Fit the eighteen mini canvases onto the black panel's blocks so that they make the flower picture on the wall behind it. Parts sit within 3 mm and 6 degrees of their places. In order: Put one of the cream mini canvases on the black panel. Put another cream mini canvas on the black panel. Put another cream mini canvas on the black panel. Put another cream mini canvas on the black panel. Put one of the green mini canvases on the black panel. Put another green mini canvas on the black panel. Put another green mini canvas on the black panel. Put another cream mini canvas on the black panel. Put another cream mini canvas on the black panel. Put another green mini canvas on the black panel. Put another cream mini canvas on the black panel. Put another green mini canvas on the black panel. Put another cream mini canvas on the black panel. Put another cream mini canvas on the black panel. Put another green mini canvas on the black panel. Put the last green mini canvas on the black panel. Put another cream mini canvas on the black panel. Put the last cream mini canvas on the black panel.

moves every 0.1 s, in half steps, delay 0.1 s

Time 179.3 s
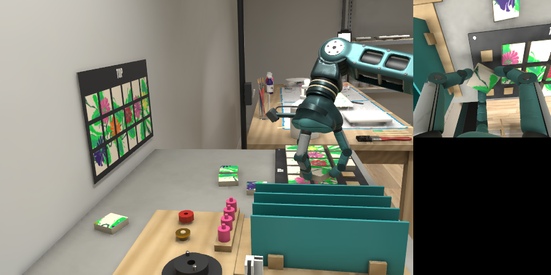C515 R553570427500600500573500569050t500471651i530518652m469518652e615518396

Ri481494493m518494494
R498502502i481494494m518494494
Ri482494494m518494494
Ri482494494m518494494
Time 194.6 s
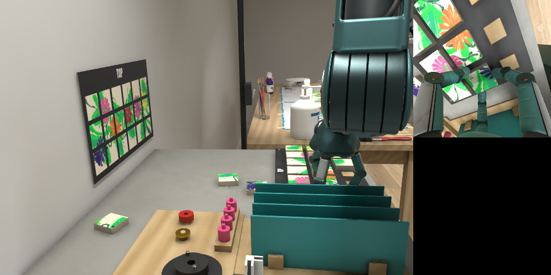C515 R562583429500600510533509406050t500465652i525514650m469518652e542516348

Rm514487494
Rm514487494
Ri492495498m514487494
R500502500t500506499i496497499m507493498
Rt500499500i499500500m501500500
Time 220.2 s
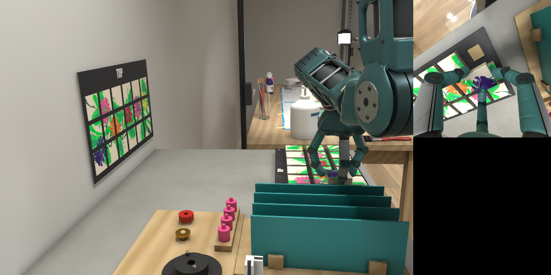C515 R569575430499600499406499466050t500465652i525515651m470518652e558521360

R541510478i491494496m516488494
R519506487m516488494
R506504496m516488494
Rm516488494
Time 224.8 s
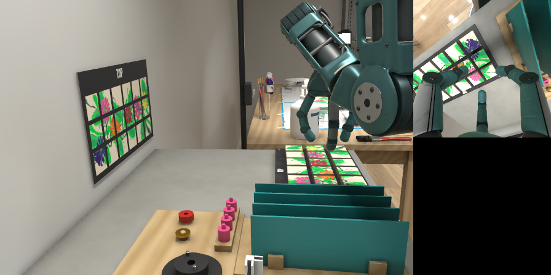C515 R560553430500600500405500469060t500462652i533519652m467519652e560522366

done
